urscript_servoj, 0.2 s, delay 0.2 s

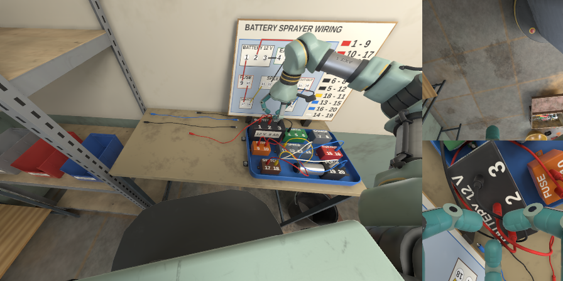R joints 98 55 -92 94 -124 116 75, 509 -351 142, 0 0 -100, -26 97 0, 25, tips 0 -19 133, 17 10 133, -19 12 133. L joints 167 79 -116 129 -121 165 -107, 220 383 326, 0 0 -100, 0 -100 0, 142, tips 0 82 147, 71 -41 147, -71 -41 147. Torso joints 350. Base. Head -10 50. Camera 100 -13 530, 63 -11 -77, -17 -99 0
servoj([1.7110, 0.9658, -1.6018, 1.6371, -2.1616, 2.0233, 1.3045]) # right
rq_move(210) # right
set_thumb([0.000, -0.019, 0.133]) # right
set_index([0.017, 0.010, 0.133]) # right
set_middle([-0.019, 0.012, 0.133]) # right
servoj([2.9155, 1.3850, -2.0313, 2.2528, -2.1120, 2.8844, -1.8731]) # left
rq_move(0) # left
set_thumb([0.000, 0.082, 0.147]) # left
set_index([0.071, -0.041, 0.147]) # left
set_middle([-0.071, -0.041, 0.147]) # left
set_torso([0.350])
set_base([0.000, 0.000, 0.0000])
set_head([-0.1731, 0.8743])

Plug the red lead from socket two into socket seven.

servoj([1.8457, 0.9075, -1.6037, 1.5609, -2.0852, 2.0824, 0.9748]) # right
rq_move(215) # right
set_index([0.016, 0.009, 0.132]) # right
set_middle([-0.017, 0.010, 0.133]) # right
servoj([2.9152, 1.3856, -2.0329, 2.2520, -2.1135, 2.8843, -1.8745]) # left
set_base([0.000, 0.000, -0.0001])
